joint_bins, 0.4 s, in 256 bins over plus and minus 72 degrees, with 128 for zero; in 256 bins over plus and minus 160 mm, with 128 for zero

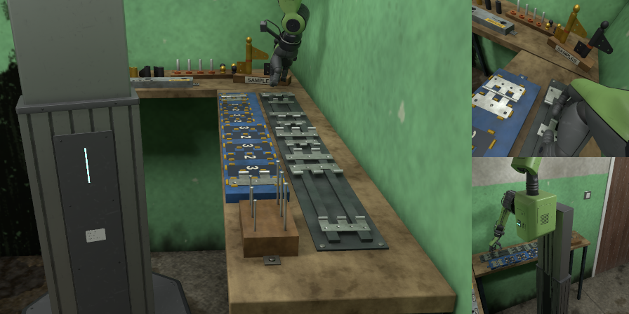R joints -64 58 67 25 81, 44 -543 55, -14 25 -96, 94 -29 -21, 16, tips 18 26 107, 17 69 108, 6 44 74, -10 40 66. Torso joints 929. Base. Camera -1286 -16 406, 89 -28 -37, -30 -95 0

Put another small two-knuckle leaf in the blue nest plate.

135 123 117 137 121 41 128 128 128 128 128 128 128 128 128 128 128 128 128 128 128 128
